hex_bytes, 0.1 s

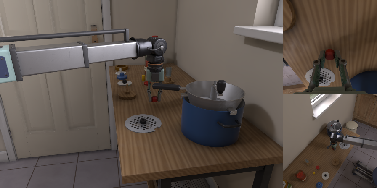R 58 374 880, 0 100 0, 100 0 -1, 27. Base. Camera 418, 0 38 93, 100 0 0

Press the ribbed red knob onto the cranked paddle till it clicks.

792861704800800800FFF800800800
